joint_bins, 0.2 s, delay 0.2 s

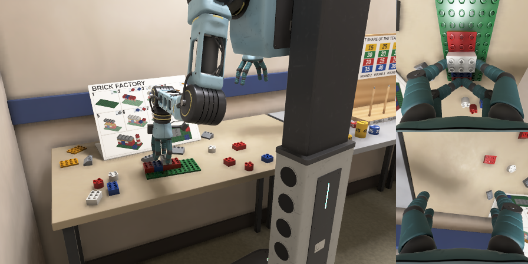R joints 42 54 -56 127 -115 100 153, 366 -187 257, 0 0 -100, 0 100 0, 112, tips 19 -66 131, 19 66 131, -19 66 131, -19 -66 131. L joints -23 17 -4 112 9 -87 -5, 299 288 49, 3 9 -100, -96 27 0, 41, tips 18 27 130, 19 -29 131, -19 -5 124, -19 6 124. Torso joints 814. Base. Camera -605 715 510, 79 -51 -35, -55 -84 -2

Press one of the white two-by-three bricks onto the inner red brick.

128 128 128 128 128 128 128 255 128 128 128 128 128 128 128 128 128 128 128 128 128 128 128 126 128 130 128 58 128 128 128 128 128 128 128 128 128 128 128 128 128 128 128 128
